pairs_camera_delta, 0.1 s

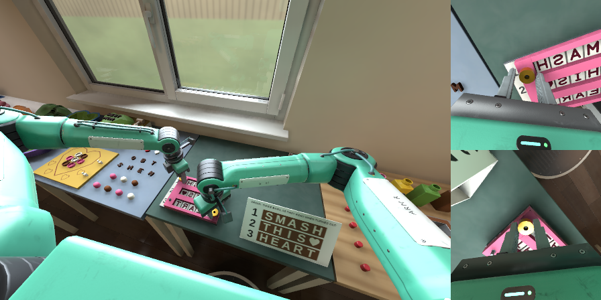R -39 222 538, 0 73 68, -78 43 -46, 26. L -189 117 647, 0 72 69, 67 51 -53, 36. Base. Camera 586, 0 -73 -69

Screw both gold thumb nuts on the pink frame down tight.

R: position x=+0 y=+0 z=+1 rotation rx=+0.4 ry=+22.6 rz=+20.5 grip=-10 | L: position x=+0 y=+0 z=+0 rotation rx=+0.0 ry=-21.8 rz=-21.3 | base forward=+0 left=+0 turn_left=+0.0
